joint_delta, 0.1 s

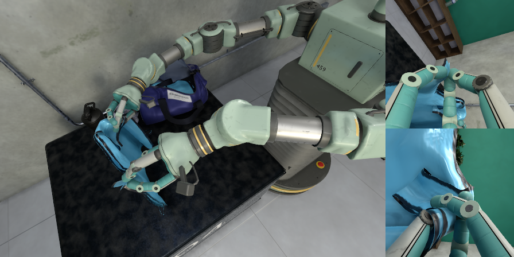R joints 90 27 -95 34 -12 32 119, 856 -213 391, 81 57 -11, 38 -39 84, 29, tips 0 16 136, 0 -21 136, 30 4 127. L joints 109 7 -110 55 -141 39 69, 839 15 474, 94 -20 -27, 29 8 95, 0, tips 0 5 147, 11 -6 147, -6 -3 147. Torso joints 213. Camera 766 204 834, -22 -50 -83, -85 52 -9

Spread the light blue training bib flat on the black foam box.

R500500500500500500500518t500510490i470503478m499480492 L500500500500500500500520t500479487i474514482m525514479
